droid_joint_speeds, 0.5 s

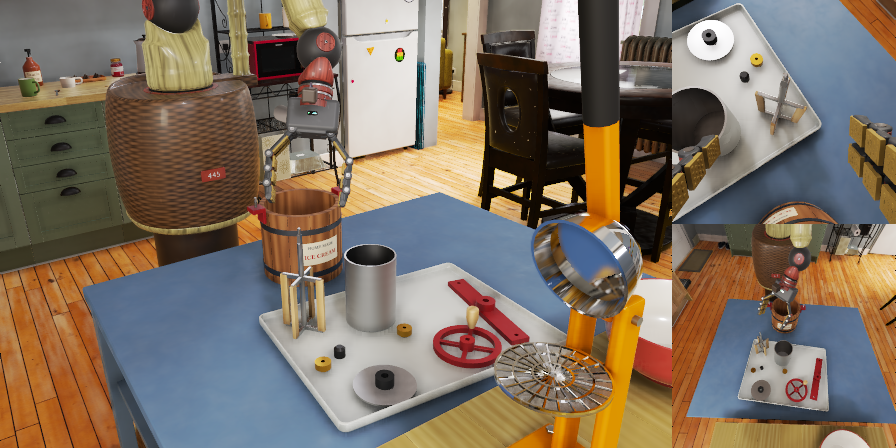R joints -12 21 40 91 -71 26 -70, 647 12 1073, 36 -35 -87, -56 -82 9, 114. Torso joints 451. Base. Camera 1517 -452 1435, -79 48 -38, 53 85 -3

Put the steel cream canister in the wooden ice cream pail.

[-0.08, 0.31, -0.05, -0.33, -0.08, -0.22, -0.08, 0.14, 0.000, 0.000, 0.000, 0.000]
